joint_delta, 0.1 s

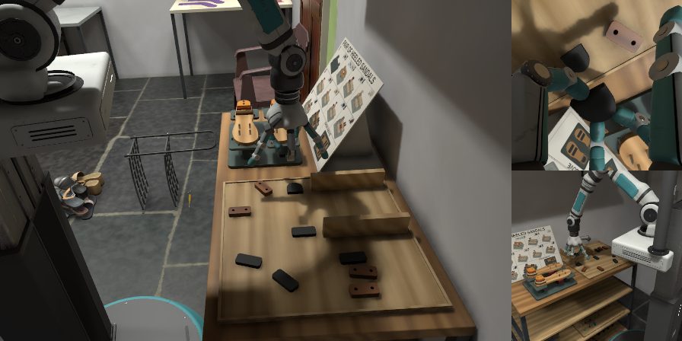R joints -7 46 106 -1 28 -75, 561 65 904, 0 -1 -100, 11 99 -1, 37, tips 0 -27 133, 97 -32 142, 15 22 133, -15 21 133, -94 -30 143. Torso joints 815. Base. Camera 297 -762 1442, 17 81 -56, 97 -24 -4

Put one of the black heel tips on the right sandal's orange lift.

R438498471507531555485t500504498i505498496m499498499r502497498l500500500 B500500500
